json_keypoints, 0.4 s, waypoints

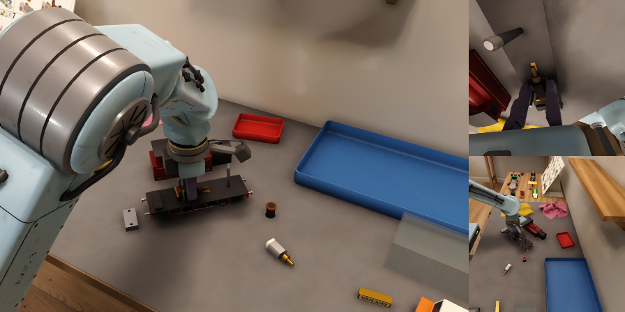R 509 -52 48, 0 0 -100, -70 -72 0, 26. Base. Camera 56 -373 563, 70 36 -62, 47 -88 2
{"arm": {"points": [510.0, -51.5, 168.0, 525.3, -35.3, 47.8, 493.4, -68.1, 48.1]}, "base": [0.0, 0.0, 0.000]}

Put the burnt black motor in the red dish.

{"arm": {"points": [509.7, -51.5, 168.2, 516.1, -44.6, 48.2, 502.2, -58.9, 48.3]}, "base": [0.0, 0.4, 0.000]}
